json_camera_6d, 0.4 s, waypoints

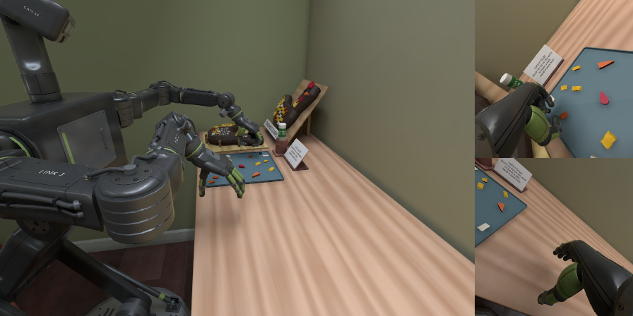R -47 94 708, 3 91 41, 100 -6 5, 88, tips 15 -5 124, 21 98 125, 4 98 126, -12 99 122, -28 99 105. L 54 -48 1096, 3 91 42, -96 -9 25, 10, tips 18 -29 106, 18 -64 108, 6 -44 74, -10 -40 66, -22 -39 59. Base. Camera 461, -4 -91 -41
{"right": {"position": [-0.047, 0.094, 0.708], "rotation": [-0.074, -0.406, 0.911, 0.997, -0.059, 0.054], "gripper": 0.088, "thumb": [0.015, -0.005, 0.124], "index": [0.021, 0.098, 0.125], "middle": [0.004, 0.098, 0.126], "ring": [-0.012, 0.099, 0.122], "little": [-0.028, 0.099, 0.105]}, "left": {"position": [0.054, -0.048, 1.096], "rotation": [-0.262, 0.413, -0.872, -0.965, -0.088, 0.248], "gripper": 0.010, "thumb": [0.018, -0.029, 0.106], "index": [0.018, -0.064, 0.108], "middle": [0.006, -0.044, 0.074], "ring": [-0.010, -0.040, 0.066], "little": [-0.022, -0.039, 0.059]}, "base": [0.000, 0.000, 0.000]}

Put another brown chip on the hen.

{"right": {"position": [-0.047, 0.094, 0.708], "rotation": [-0.074, -0.406, 0.911, 0.997, -0.059, 0.054], "gripper": 0.088, "thumb": [0.015, -0.005, 0.124], "index": [0.021, 0.098, 0.125], "middle": [0.004, 0.099, 0.125], "ring": [-0.012, 0.099, 0.122], "little": [-0.028, 0.100, 0.105]}, "left": {"position": [0.059, -0.001, 1.122], "rotation": [-0.214, 0.414, -0.885, -0.977, -0.070, 0.203], "gripper": 0.010, "thumb": [0.018, -0.029, 0.106], "index": [0.017, -0.064, 0.108], "middle": [0.006, -0.044, 0.073], "ring": [-0.010, -0.040, 0.066], "little": [-0.021, -0.039, 0.059]}, "base": [0.000, 0.000, 0.000]}
